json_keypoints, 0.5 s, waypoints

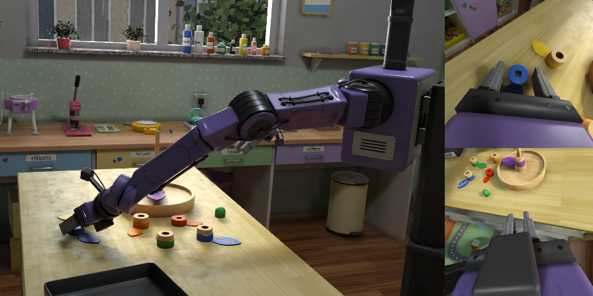R 490 11 141, 29 76 -58, 93 -36 0, 20. L 657 586 23, 81 -11 -57, -13 -99 0, 60. Camera -254 1569 543, 45 -86 -23, -88 -47 6
{"right": {"points": [454.5, -80.6, 210.2, 470.9, 18.2, 141.1, 508.3, 3.9, 141.2]}, "left": {"points": [559.2, 598.6, 91.9, 651.4, 546.1, 23.0, 661.7, 625.7, 22.8]}}

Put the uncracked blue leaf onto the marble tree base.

{"right": {"points": [454.1, -80.8, 210.3, 470.5, 18.0, 141.3, 508.0, 3.7, 141.4]}, "left": {"points": [558.9, 598.3, 91.3, 653.2, 560.9, 22.5, 659.6, 610.6, 22.4]}}
